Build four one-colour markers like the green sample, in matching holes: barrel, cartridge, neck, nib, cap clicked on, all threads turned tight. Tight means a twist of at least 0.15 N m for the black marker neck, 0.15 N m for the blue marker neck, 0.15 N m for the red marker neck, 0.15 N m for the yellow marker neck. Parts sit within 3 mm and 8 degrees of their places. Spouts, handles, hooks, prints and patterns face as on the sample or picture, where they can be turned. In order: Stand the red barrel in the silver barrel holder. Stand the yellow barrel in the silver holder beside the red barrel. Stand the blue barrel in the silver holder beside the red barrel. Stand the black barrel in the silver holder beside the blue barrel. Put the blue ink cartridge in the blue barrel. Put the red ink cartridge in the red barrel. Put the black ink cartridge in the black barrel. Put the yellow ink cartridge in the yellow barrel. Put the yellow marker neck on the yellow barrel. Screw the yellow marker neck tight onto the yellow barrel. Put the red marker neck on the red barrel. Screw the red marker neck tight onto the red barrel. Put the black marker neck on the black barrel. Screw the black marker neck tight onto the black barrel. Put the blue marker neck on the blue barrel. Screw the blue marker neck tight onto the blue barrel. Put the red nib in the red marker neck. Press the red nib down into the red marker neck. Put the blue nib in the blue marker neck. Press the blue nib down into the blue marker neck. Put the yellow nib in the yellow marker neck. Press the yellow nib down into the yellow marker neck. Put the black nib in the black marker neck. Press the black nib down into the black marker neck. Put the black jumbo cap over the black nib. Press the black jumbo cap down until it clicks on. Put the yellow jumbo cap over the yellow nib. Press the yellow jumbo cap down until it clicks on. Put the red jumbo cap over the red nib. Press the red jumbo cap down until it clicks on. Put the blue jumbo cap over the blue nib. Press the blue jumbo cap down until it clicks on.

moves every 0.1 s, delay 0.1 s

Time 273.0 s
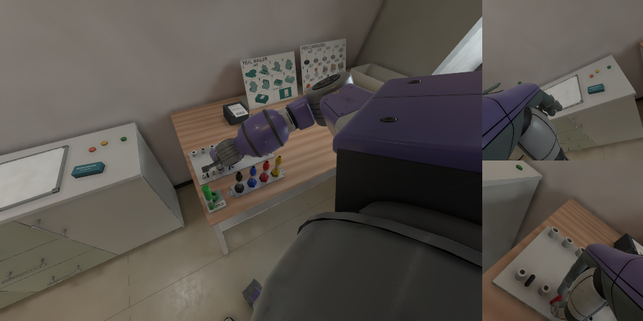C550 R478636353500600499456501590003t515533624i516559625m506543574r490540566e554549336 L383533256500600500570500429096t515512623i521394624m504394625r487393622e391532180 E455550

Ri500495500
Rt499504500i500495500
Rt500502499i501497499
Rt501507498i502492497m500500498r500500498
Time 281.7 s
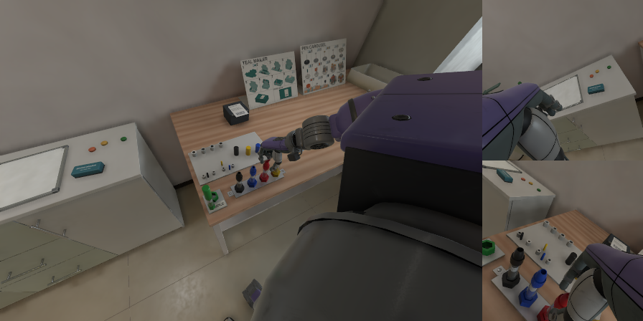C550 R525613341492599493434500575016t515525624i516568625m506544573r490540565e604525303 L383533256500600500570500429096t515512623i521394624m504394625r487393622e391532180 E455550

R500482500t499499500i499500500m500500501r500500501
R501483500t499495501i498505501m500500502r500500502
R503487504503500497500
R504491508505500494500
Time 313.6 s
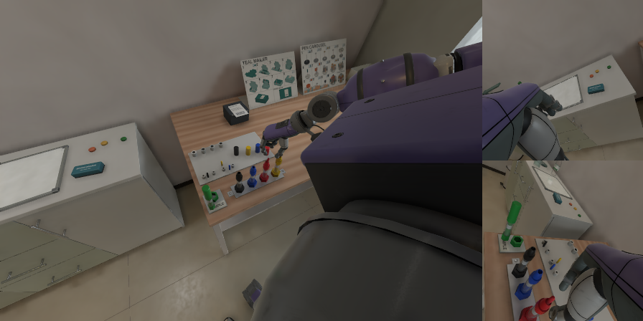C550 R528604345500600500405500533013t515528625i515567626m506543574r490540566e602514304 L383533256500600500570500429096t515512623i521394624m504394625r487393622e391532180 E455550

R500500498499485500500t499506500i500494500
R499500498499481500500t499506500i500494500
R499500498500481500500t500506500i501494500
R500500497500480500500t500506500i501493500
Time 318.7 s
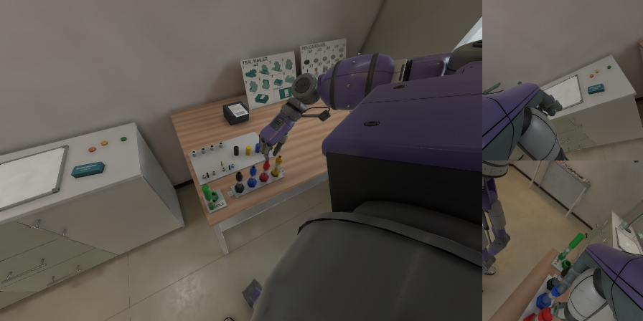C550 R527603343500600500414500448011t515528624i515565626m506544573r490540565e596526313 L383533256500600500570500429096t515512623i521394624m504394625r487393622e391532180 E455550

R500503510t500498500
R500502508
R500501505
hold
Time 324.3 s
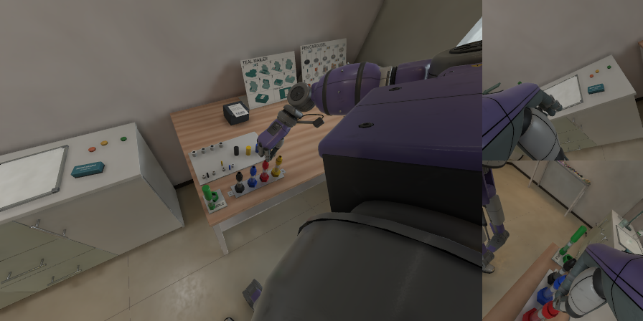C550 R526610344500600500414500449000t515539624i517550625m506544568r490541560e593528316 L384533256500600500570500429096t515512623i521394624m504394625r487393622e391532180 E455550

R502499497
R504496494t500505499m500499501r500500501
R504487494r500499501
R502480497m500499502r500499502
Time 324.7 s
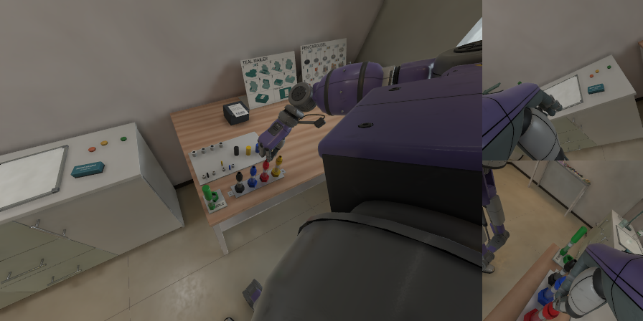C550 R527609343500600500414500449000t515539625i517550625m506544567r490542560e594527315 L384533256500600500570500429096t515512623i521394624m504394625r487393622e391532180 E455550

R500485500i501498500m500500502r500499502
R500495500m500500502
Rt501509498i501494498
Rt501509497i501492497m500500499r500501499
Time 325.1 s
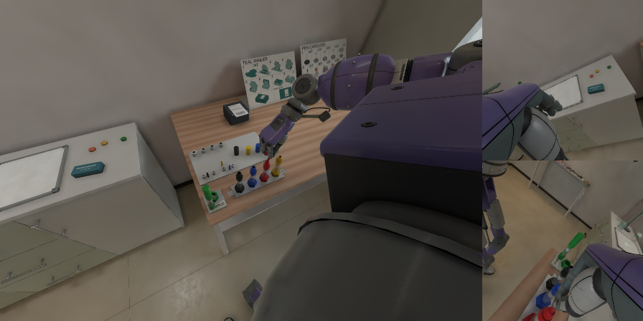C550 R527603342500600500414500449000t515540625i517551626m506543569r490541562e596525313 L384533256500600500570500429096t515512623i521394624m504394625r487393622e391532180 E455550

R500501500t501510497i501490497m500500497r500500497
R501507498500501499500r500500497
R502513497499502499500t501505498i501495498m500500497r500501497
R501512498499502500500t501502499i500499500m500501500r500501500
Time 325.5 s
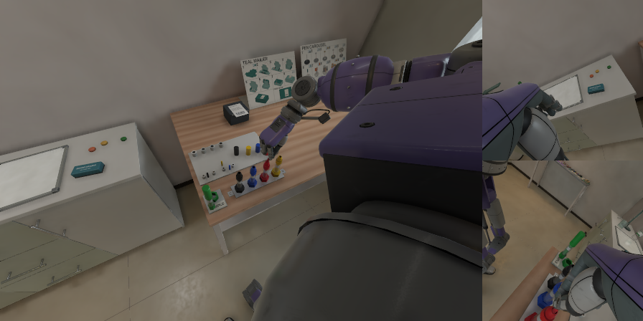C550 R528605342501600500414501450000t514540625i517550625m506543567r490541559e596526313 L384533256500600500570500429096t515512623i521394624m504394625r487393622e391532180 E455550

R500509499t501502499i500502500m500500503r500500503
R500507500i500501500m500500505r500499505
R499506501t500506498i500498499r500499504
R498503504t500505499i500499500
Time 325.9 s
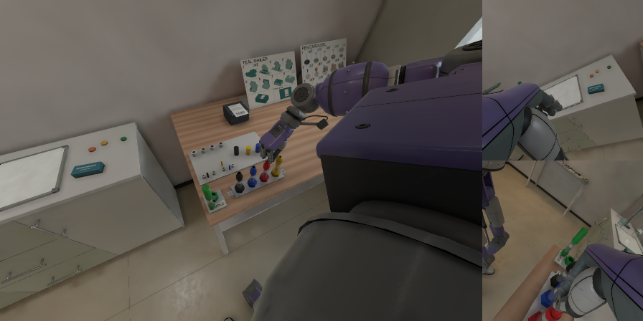C550 R528609342501600499413500451000t514539625i517550625m506544570r490541562e595526314 L384533256500600500570500429096t515512623i521394624m504394625r487393622e391532180 E455550

R496501507t501504499i500501500m500500502r500500501
R496500507t501504499r500500501
R496500506t501506498i501498499m500500501
R497499505t501505499
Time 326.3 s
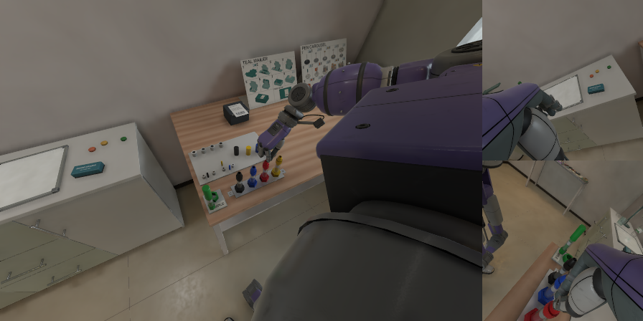C550 R527610344501600499413500451000t514539625i517550625m506544572r490541564e594528316 L384533255500600500570500429096t515512623i521394624m504394625r487393622e391532180 E455550

R498499504t501510497i501492497m500500499r500500499
R499500502t500504499i499501500m500500497r500500498
R500500499t501507498i500496498m500500498r500500499
R503499494m500500498r500500499
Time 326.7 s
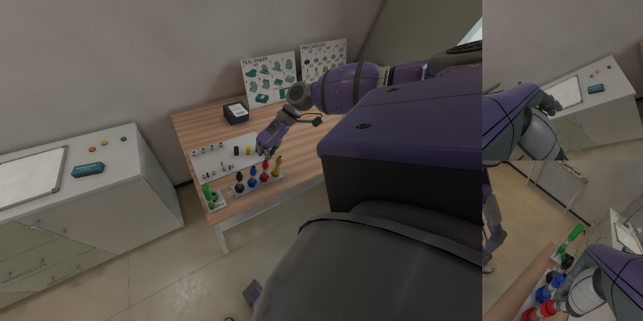C550 R526610345501600499413500451000t513539625i518548625m506544570r490541563e593528317 L384533256500600500570500429096t515512623i521394624m504394625r487393622e391532180 E455550

R506497490t502505499i500501500m500500501
R504493491m500500502r500500501
R499489494t502505499m500500503r500500502
R495486496i499502500m500500503r500499503
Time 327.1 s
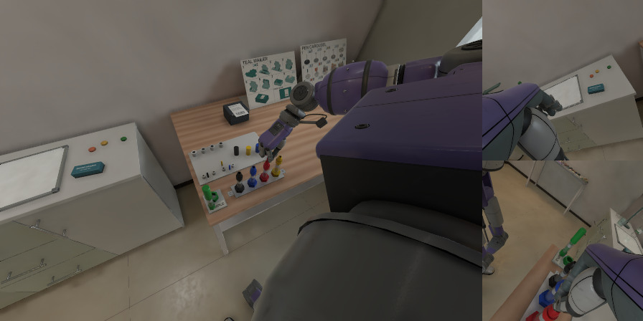C550 R527607342501600499413500451000t514538625i518549625m506544571r490541563e595526315 L384533256500600500570500429096t515512623i521394624m504394625r487393622e391532180 E455550

R495486497
R497491498
Rr500500501
hold
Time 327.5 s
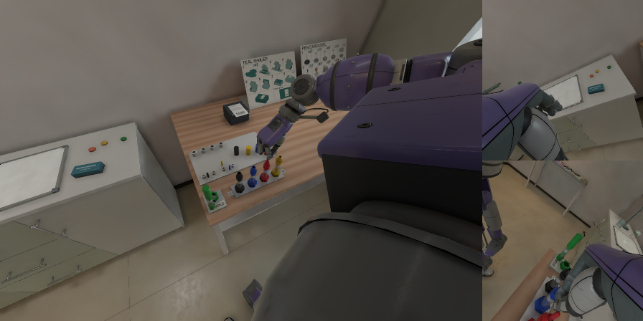C550 R525603341501600499413500451000t514538625i517549625m506544574r490540566e596525314 L384533256500600500570500429096t515512623i521394624m504394625r487393622e391532180 E455550

hold
hold
Rt501503499i500502500
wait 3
Rt501504499
Rt502503499
R500499500t501497500i499508502
Rt501490500i498516502
R500498500t501487500i498519501
R500499501500503500500i499516500
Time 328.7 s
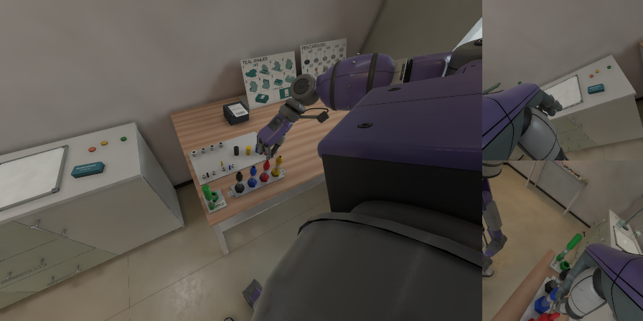C550 R525603341501600499413500451000t514535625i517554626m506544574r490540566e596525313 L384533256500600500570500429096t515512623i521394624m504394625r487393622e391532180 E455550

R500500501500509500500i499508498e504500495
R501501501500514500500
R501500501501516500500
R502500502501517500500
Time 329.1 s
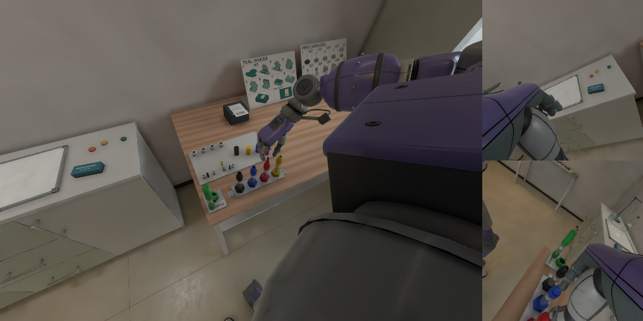C550 R526602341500600499408500462016t515525625i515568626m506544574r490540566e598524311 L384533255500600500570500429096t515512623i521394624m504394625r487393622e391532180 E455550

R501501502500517500500
R501501502500517500500
R501501502500517500500
R501500502500516501500
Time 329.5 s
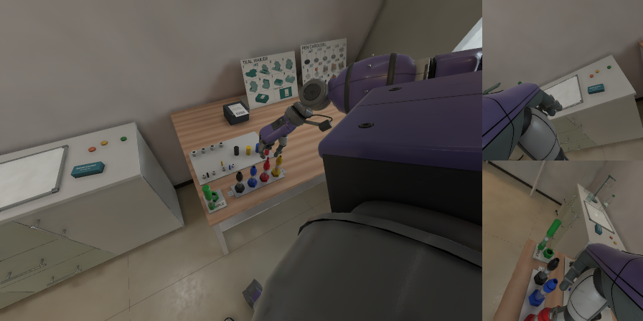C550 R526602342501600500401501487016t515525625i515568626m506544574r490540566e601521307 L384533255500600500570500429096t515512623i521394624m504394625r487393622e391532180 E455550

R501500501500516501500
R502501501501517500500
R502501502501517499500e502492495
R501501502500516500500t500501500
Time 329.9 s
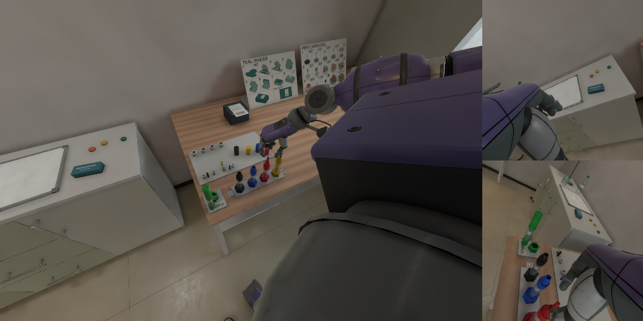C550 R527603343500600500401500513016t515525625i515568626m506544574r490540566e602517304 L384533255500600500570500429096t515512623i521394624m504394625r487393622e391532180 E455550

R501501502500515500500
R501501501500515500500
R500500501500515500500
R501500501500514500500
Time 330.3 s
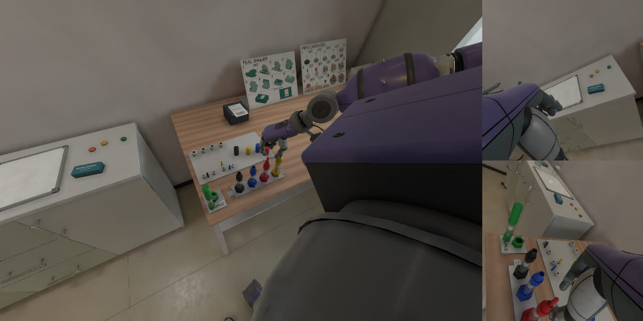C550 R527603344501600500406500535016t515525625i515568626m506544574r490540566e602514303 L384533256500600500570500429096t515512623i521394624m504394625r487393622e391532180 E455550

R502501501500514500500
R501500501500512501500
R500500501500507500500
R500500501
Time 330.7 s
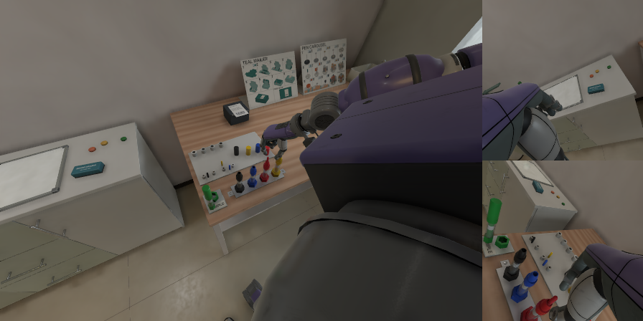C550 R528603344500600500415500553016t515526625i515568626m506544574r490540566e602513302 L384533256500600500570500429096t515512623i521394624m504394625r487393622e391532180 E455550

R500500500500500500500
hold
hold
R500502499499500501500t500497500i500503500
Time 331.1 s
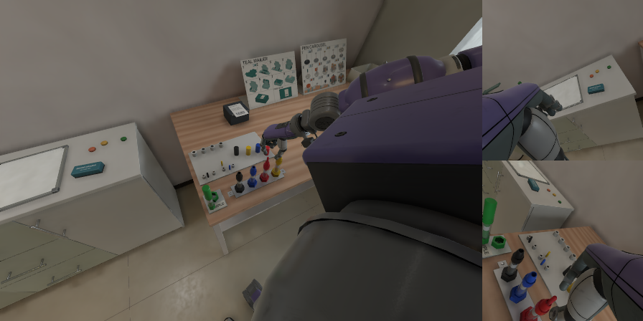C550 R528603344500600500416500555016t515526625i515568626m506544574r490540566e602514302 L384533256500600500570500429096t515512623i521394624m504394625r487393622e391532180 E455550

R499504497497500502500t500495500i500505500
R498508495495500503500i500505500
R497511494494500504500
R498514495496500503500
